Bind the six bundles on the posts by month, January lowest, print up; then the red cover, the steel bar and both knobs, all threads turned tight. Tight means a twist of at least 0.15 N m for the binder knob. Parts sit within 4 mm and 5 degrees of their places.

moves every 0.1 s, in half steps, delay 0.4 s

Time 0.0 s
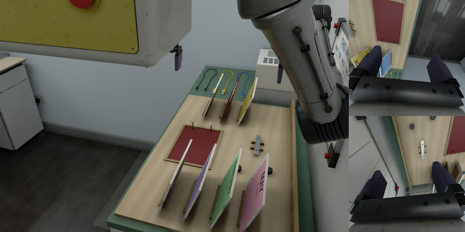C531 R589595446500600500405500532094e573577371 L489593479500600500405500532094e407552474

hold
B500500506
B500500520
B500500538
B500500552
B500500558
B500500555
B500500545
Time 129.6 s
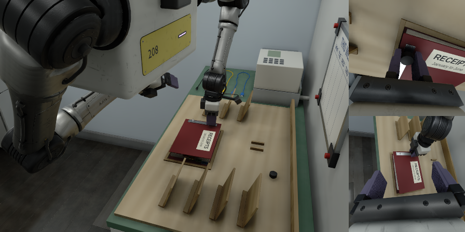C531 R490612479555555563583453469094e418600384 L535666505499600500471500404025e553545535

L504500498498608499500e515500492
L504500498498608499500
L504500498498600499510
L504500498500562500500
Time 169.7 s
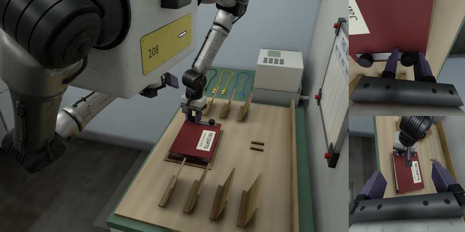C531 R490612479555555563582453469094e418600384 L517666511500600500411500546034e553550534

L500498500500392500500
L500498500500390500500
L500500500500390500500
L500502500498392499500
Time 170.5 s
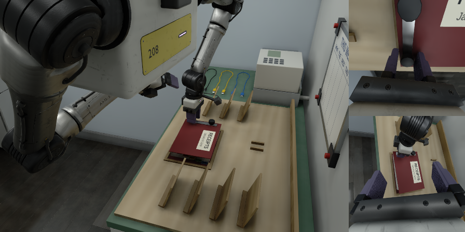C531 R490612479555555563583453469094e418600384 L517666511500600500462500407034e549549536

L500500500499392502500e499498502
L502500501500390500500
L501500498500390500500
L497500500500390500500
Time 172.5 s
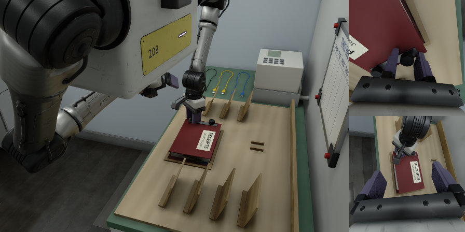C531 R490612479555555563583453469094e418600384 L517666511500600500443500582034e537546541

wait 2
L500500500500546500500
L500500500500592500500
L500500500500610500500
L500500500500610500500
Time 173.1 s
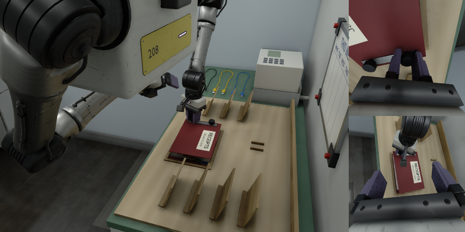C531 R490612479555555563582453469094e418600384 L517666511501600500428500570025e534546542

L500500500500608500500
L500500500500610500500
L500500503501610498500
L500500503501610498500
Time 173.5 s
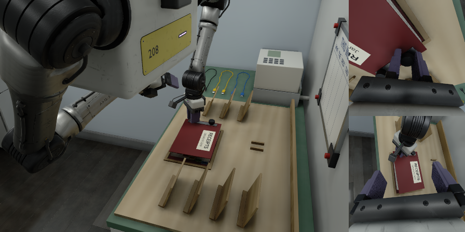C531 R490612479555555563582453469094e418600384 L517666511501600500465500594025e538547541

L500500503501610498500
L500500503501608498500
L500500503501608498500
L502500504501610498500
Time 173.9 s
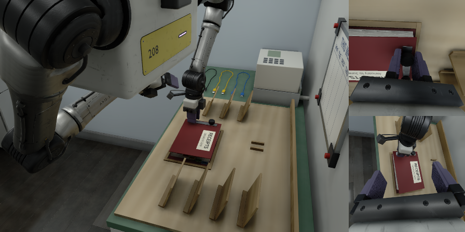C531 R490612479555555563582453469094e418600384 L517666511500600499555500584025e541547539

L502500504501610498500
L502500504501608498500
L503500503501610498500
L503500503500610497500
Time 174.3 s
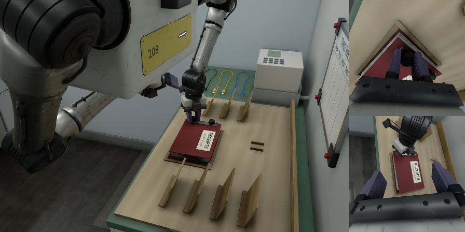C531 R490612479555555563582453469094e418600384 L517666511500600499599500517025e544548538

L503500503500610497500
L503500503500610497500
L503500503500608497500
L504500501500608497500e514504493
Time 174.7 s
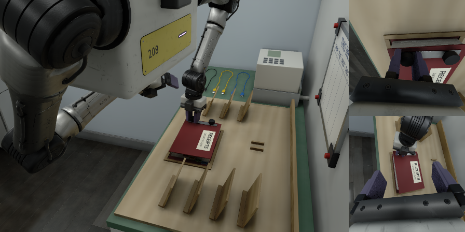C531 R490612479555555563582453469094e418600384 L517666511499600500585500447025e546548537

L504500501501610498500
L504500501500610500500
L504500501500610500500
L503500500500610500500
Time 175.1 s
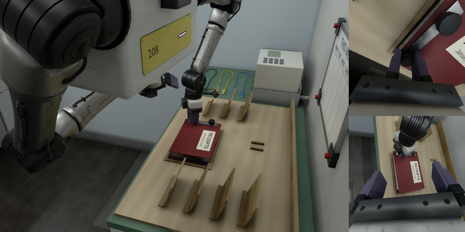C531 R490612479555555563583453469094e418600384 L517667511500600500518500402025e548549537

L503500500500610500500
L503500500500608500500
L503500500500610500500
L503500500500610500500
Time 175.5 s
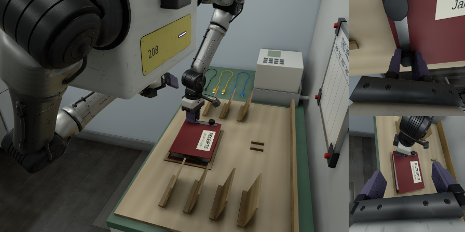C531 R490612479555555563583453469094e418600384 L517667511500600500431500427025e550549535

L503500500500608500500
L501500498500602500510
L501500498500564500509
L500500500500522500500
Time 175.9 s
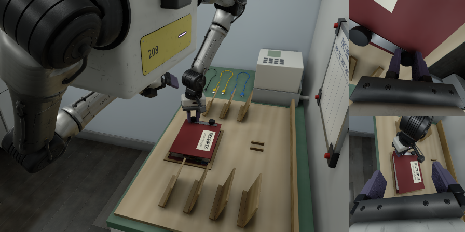C531 R490612479555555563583453469094e418600384 L517667512500600500400500501025e552550534

hold
L500500500
hold
L500500500500492500500
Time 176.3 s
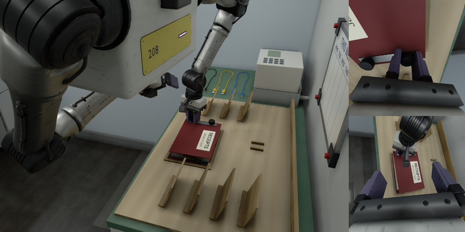C531 R490612479555555563582453469094e418600384 L517667512500600500423500564025e553550533

L500500500500456500500
L500500500500418500500
L500500500498402499500
L500500500498398499500
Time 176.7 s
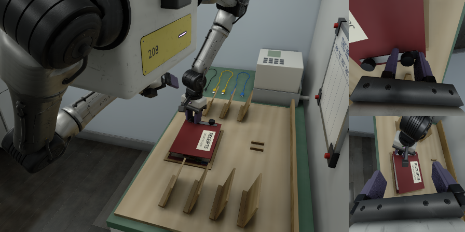C531 R490612479555555563582453469094e418600384 L517667511500600500424500565034e553550533

L500500500500398500500
L500500500500398500500
L500500500500398500500
L500500500500398500500
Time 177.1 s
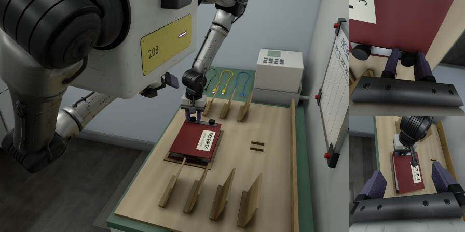C531 R490612479555555563583453469094e418600384 L517667511500600500402500520034e552550534

L500500500500398500500
L500500500500398500500
L500500500500396500500
L500498500500398500482
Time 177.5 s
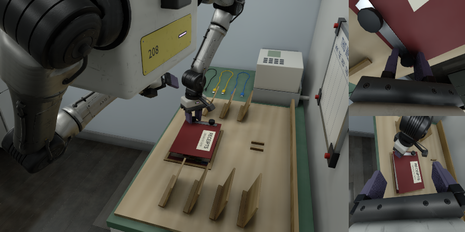C531 R490612479555555563583453469094e418600384 L517667511500600500416500446034e550550535

L500500500498398499500e499498502
L500500500498404499500
L500500500500440500500
hold
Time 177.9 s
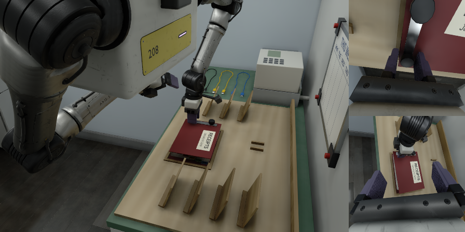C531 R490612479555555563583453469094e418600384 L517667511500600500478500402034e548549536

L500500500
hold
L500500500500500500500
hold
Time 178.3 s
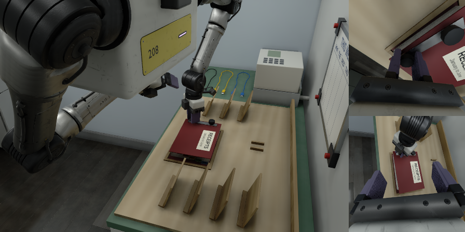C531 R490612479555555563582453469094e418600384 L517667511501600500541500409025e548549537

hold
L500500500500542500500
L500500500500582500500
L500500500500598500500
L499500502502598501500
L499500502502598501500
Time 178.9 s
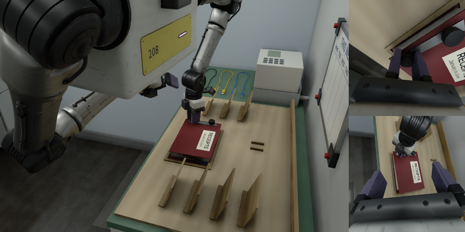C531 R490612479555555563582453469094e418600384 L517667511501600500539500408025e548549537

L499500502500600500500
L500500503501598498500
L500500503501598498500
L500500503501600498500
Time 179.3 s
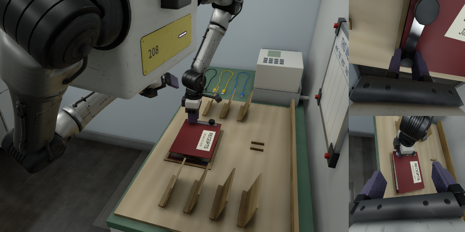C531 R490612479555555563582453469094e418600384 L517667511500600500467500406025e549549536

L500500503501600498500
L502500504501598498500
L502500504501600498500
L502500504501600498500
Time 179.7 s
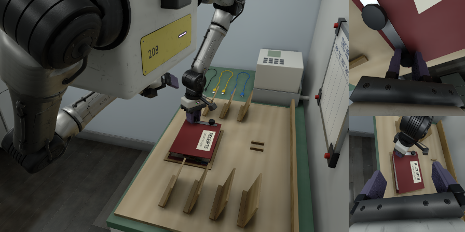C531 R490612479555555563582453469094e418600384 L517667511500600499412500453025e550550535

L502500504501592498500
L503500503501558498500
L503500503501522498500
hold
